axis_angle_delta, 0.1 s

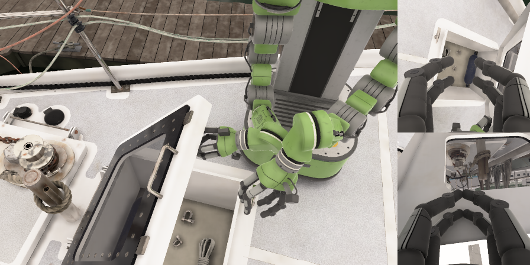R 422 -364 467, 10 -93 -35, 99 8 6, 0, tips 18 -8 146, 18 5 146, -18 5 145, -18 -8 146. L 610 -146 550, 41 -30 -86, 21 -89 41, 31, tips 18 24 146, 18 -23 147, -18 -24 147, -18 24 147. Camera 935 -196 1315, -55 -16 -82, -26 97 -1

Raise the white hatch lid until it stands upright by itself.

right position: 0.0 -4.2 4.3; rotation: 0.91 -0.17 -0.38 6.5; thumb: 0.0 0.2 -0.1; index: 0.0 -0.4 -0.2; middle: 0.0 -0.2 -0.1; ring: 0.0 0.4 -0.2
left position: 1.3 2.8 0.9; rotation: 0.31 -0.51 0.80 1.5; thumb: 0.0 0.1 0.0; index: 0.0 0.0 0.0; middle: 0.0 -0.1 0.0; ring: 0.0 0.0 0.0
